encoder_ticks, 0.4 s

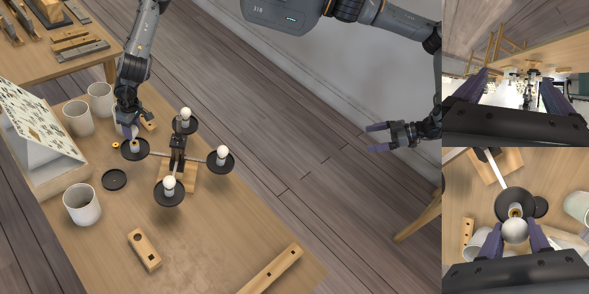R joints 91 26 -122 49 -66 21 -152, 632 -338 254, 0 0 -100, 100 -1 0, 43. L joints 105 93 -128 83 -72 53 -6, 312 498 310, 7 -78 -62, 100 9 0, 94. Torso joints 521. Base. Camera 1275 128 1145, -62 -13 -77, -34 93 12
3083,2342,662,2605,1300,2283,319,43,3245,3105,590,2998,1230,2654,1977,94,521,0,0,2048

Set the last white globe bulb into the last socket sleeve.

3053,2324,655,2576,1325,2278,321,33,3245,3104,590,2997,1230,2654,1977,94,521,0,0,2048
